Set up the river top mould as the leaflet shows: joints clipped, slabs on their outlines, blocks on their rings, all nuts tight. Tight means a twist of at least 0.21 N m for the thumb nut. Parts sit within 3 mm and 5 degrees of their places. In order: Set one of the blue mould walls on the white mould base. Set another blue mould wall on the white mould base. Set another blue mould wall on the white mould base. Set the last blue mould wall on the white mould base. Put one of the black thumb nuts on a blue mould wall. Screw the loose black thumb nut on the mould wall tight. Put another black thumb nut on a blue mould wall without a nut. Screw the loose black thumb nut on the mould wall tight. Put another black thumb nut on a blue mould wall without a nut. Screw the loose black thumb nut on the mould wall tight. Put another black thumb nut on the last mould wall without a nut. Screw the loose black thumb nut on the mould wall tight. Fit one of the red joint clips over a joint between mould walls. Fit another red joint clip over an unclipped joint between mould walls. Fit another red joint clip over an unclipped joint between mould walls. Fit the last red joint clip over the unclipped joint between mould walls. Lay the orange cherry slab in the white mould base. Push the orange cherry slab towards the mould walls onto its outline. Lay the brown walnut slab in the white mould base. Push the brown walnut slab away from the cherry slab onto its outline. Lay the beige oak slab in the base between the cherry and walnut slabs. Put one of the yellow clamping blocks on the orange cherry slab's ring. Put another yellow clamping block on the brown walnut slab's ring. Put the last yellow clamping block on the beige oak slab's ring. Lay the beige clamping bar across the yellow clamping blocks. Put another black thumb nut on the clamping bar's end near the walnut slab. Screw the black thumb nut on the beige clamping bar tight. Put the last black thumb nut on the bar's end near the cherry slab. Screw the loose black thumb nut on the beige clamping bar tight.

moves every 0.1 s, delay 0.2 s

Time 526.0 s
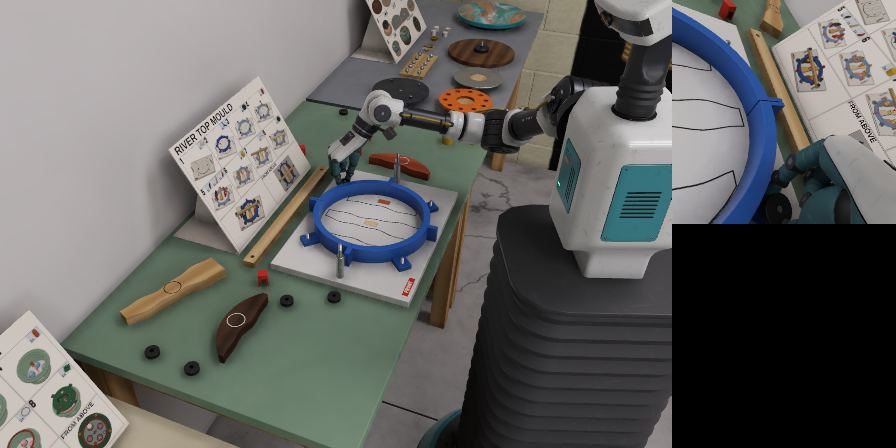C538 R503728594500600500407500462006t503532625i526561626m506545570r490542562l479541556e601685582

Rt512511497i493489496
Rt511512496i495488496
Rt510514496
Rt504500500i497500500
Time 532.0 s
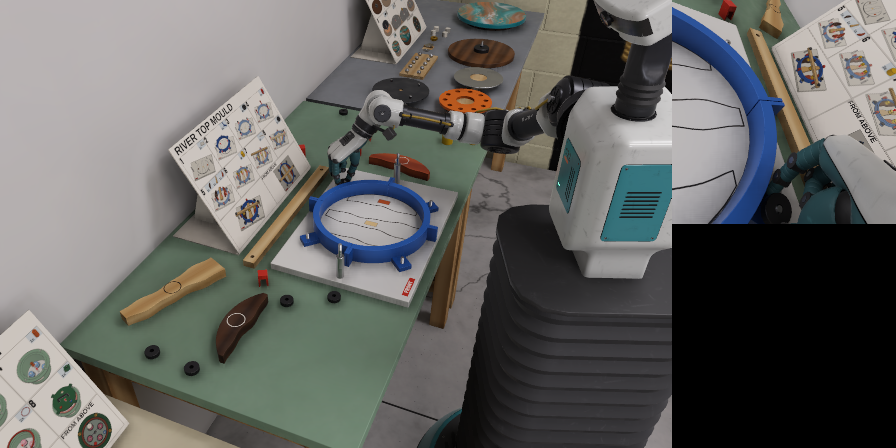C538 R503728594500600500407500462009t507530625i523563626m506545570r490542562l479541556e601686582

Rt510513496i496488496
Rt504500500i497500500
Rt502498500i498502500
Rt501496500i499504500
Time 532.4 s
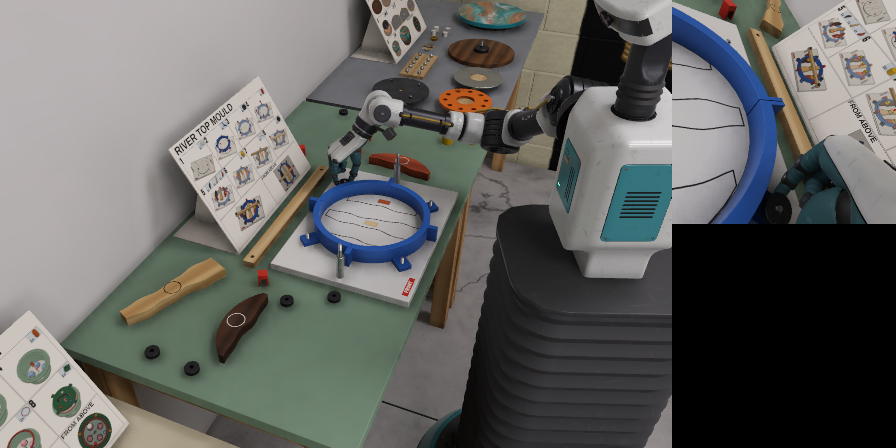C538 R503728594500600500407500462013t514527625i515566626m506545570r490542562l479541556e601686582

Rt499497500i502503500
Rt493499500i508501500
Rt486503500i513497500
Rt485507500i514493500
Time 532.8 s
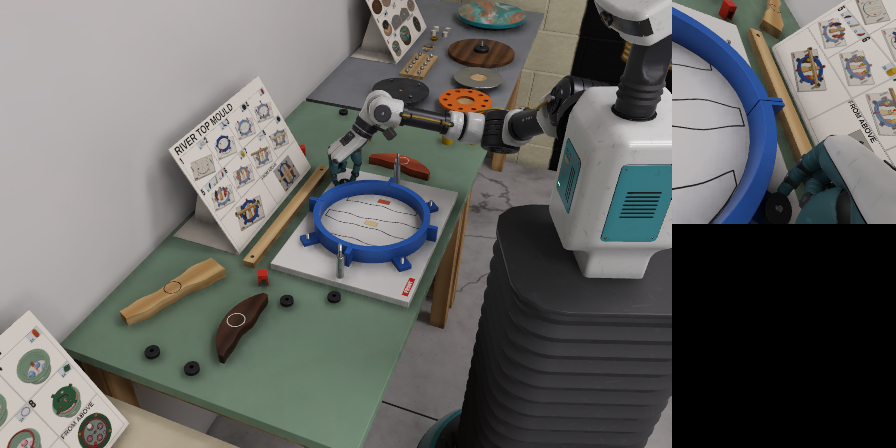C538 R503728594500600500407500462018t514524625i516569626m506545570r490542562l479541556e601685582

Rt490509499i509492499
Rt499510499i501491498
Rt508512499i495488497
Rt511512499i493487497
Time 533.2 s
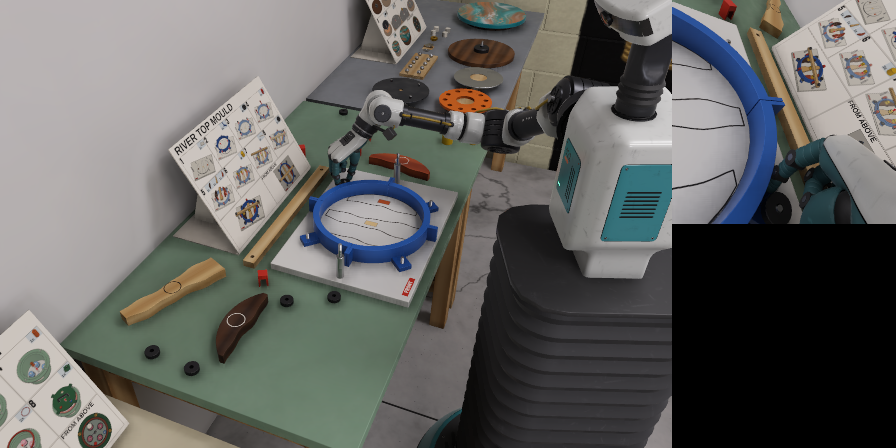C538 R503728594500600500407501462007t498531625i532562626m506545570r490542562l479541556e601685582

Rt511507500i494491498
Ri494491497
Rt511507499i493491497
Rt512508498i493491496
